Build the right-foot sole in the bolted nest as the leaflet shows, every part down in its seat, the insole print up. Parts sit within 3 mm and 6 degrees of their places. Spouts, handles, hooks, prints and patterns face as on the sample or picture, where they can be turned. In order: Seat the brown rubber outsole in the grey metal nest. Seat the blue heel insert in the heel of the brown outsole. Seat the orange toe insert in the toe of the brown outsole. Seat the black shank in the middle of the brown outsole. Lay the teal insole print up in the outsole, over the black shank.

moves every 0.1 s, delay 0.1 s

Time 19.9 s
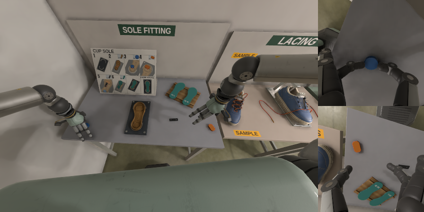C555 R570633323500600500404500472079t500446645i523602629m500543647r477602629e628535285 L376659326500600500457500590026t500523629i523409638m500480630r477409639e356549266

R529530490501496500500t500509500m500488500e515528478 L505476499500501500500t500497499i500501500
R521522492501498499500t500509500m500490500e510517485 L513466499500503500500i500501500
R514514495t500509500m500495500 L526466499500506500500i500498499
R506505498500499500500t500509500m500496500 L543474500499508500500m500504499
Rt500509500m500498500 L554485500499510500500
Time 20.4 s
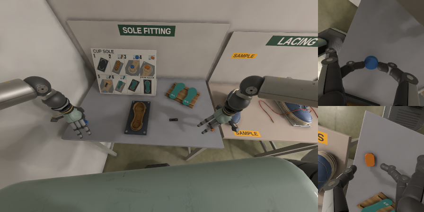C555 R582647320500600500406500467054t500458645i523602629m500530647r477602629e633544277 L384646326500600500462500593026t500523629i523411640m500479630r477411640e356544267

Rt500510500 L556494500499510500500
Rt500502499m500496499 L556499499499510500500e519495535
Rt500503499i500496503m500493498r500496503 L557500499499511499500e524496538
Rt500502500i500501500m500501500r500501500 L557501499499512499500e527497539
Rt500501500m500501500 L556502499499511499500
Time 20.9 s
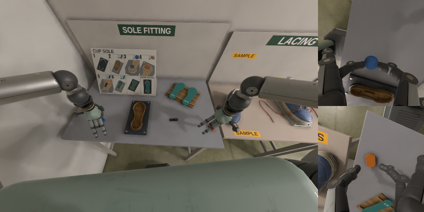C555 R582646319500600500406500466041t500465645i523601630m500524646r477601630e633544276 L416643326500600498482502598026t500523629i523408638m500479630r477411640e367541285

Rt500504500i500500501m500498500r500500501 L557503500499511499500
Rt500501500i500501500m500502501r500501500 L557504500499511500500
L555503500499509500500
Rt500503500 L553504499499508499500
R499499499 L545505499500507499500e538503525
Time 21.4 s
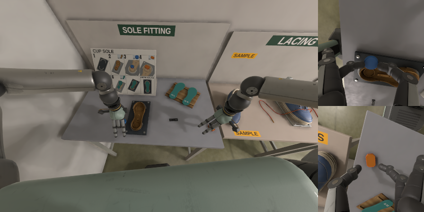C555 R582646319500600500406500467042t500468645i523602630m500527647r477602630e633544276 L447645326499600496501504600026t500523629i523408638m500479630r477411640e387544304

Rm500501500 L533505499500505500500
L518503499
L507501499
L500500499500500499500
hold
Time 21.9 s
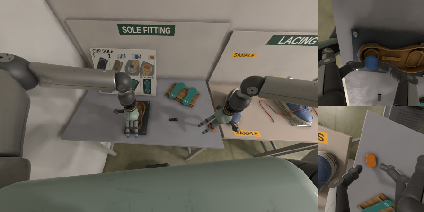C555 R581646319500600500406500467040t500470645i523603629m500528647r477603629e632544276 L460647326499600496507505600026t500523629i523408638m500479630r477411640e396544310

hold
hold
hold
L498500499
L497500499
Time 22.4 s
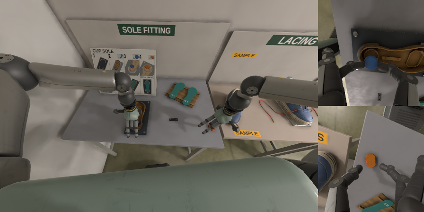C555 R581646319500600500406500467040t500470645i523603629m500528647r477603629e632544276 L460647326500600495507505600026t500523629i523408638m500479630r477411640e396545309

hold
hold
hold
L500507498501500500500
L500513498502500500500
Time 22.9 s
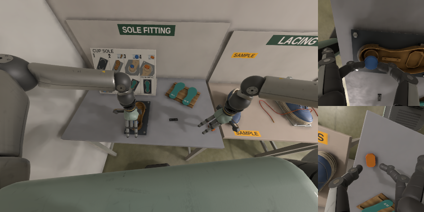C555 R582646319500600500406500467040t500470645i523603629m500528647r477603629e633544276 L459648326499600496507504600026t500523629i523408638m500479630r477411640e396545309

L499513498
L499510498
L499507498501500500500
L499506499
hold
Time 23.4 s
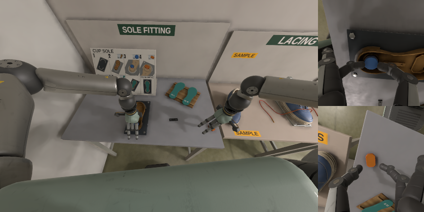C555 R582646319500600500406500467040t500470645i523603629m500528647r477603629e633544276 L459654325499600498507502600026t500523629i523408638m500479630r477411640e396549310

L500501499
hold
hold
Lt500498500i500499499m500503499r500496497
L499499498t500499500m500501500r500499499
Lt500501500i500499500m500499500r500499500
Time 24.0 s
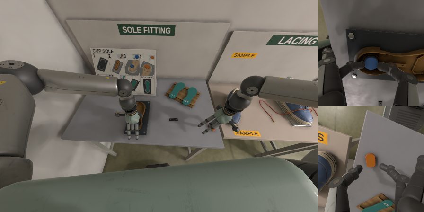C555 R582646319500600500406500467040t500470645i523603629m500528647r477603629e633544276 L459654325499600498507502600025t500523629i523409639m500480630r477411640e397549310

L499498499
R499498498 L499493500t500502500i500498499m500498500
L499489499t500503500i500496497m500497500r500496497
L499487498501499500500t500504500i500493495m500496500r500491494
L499487497503499499500t500503500i500492494r500490492
